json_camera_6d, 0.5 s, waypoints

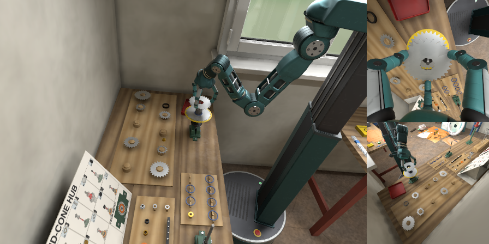R 89 -111 1180, -11 75 66, 55 60 -58, 95, tips 0 -55 153, 48 28 153, -50 29 153. Base. Camera 914, 11 -74 -66
{"arm": {"position": [0.089, -0.111, 1.180], "rotation": [0.825, -0.297, 0.480, 0.553, 0.596, -0.581], "gripper": 0.095, "thumb": [0.000, -0.055, 0.153], "index": [0.048, 0.028, 0.153], "middle": [-0.050, 0.029, 0.153]}, "base": [0.000, 0.000, 0.000]}

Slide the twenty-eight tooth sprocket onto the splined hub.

{"arm": {"position": [0.086, -0.098, 1.192], "rotation": [0.856, -0.270, 0.440, 0.506, 0.612, -0.608], "gripper": 0.081, "thumb": [0.000, -0.042, 0.152], "index": [0.028, 0.013, 0.150], "middle": [-0.031, 0.017, 0.151]}, "base": [0.000, 0.000, 0.000]}
